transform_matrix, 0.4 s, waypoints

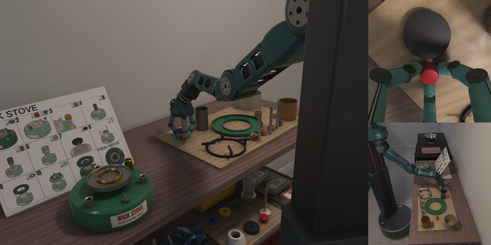R 613 241 27, 0 1 -100, -44 -90 -1, 25, tips 0 -22 153, 18 11 153, -17 10 153. Base. Camera -516 320 557, 92 -7 -39, -10 -99 -6
matrix: 0.896 -0.444 0.005 0.613 -0.444 -0.896 0.009 0.241 0.000 -0.010 -1.000 0.027; gripper: 0.025; thumb: 0.000 -0.022 0.153; index: 0.018 0.011 0.153; middle: -0.017 0.010 0.153
base: 0.000 0.000 0.000

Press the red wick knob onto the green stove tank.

matrix: 0.900 -0.436 0.003 0.611 -0.436 -0.900 0.008 0.242 -0.001 -0.008 -1.000 0.040; gripper: 0.006; thumb: 0.000 -0.006 0.146; index: 0.000 0.000 0.143; middle: 0.002 -0.001 0.142
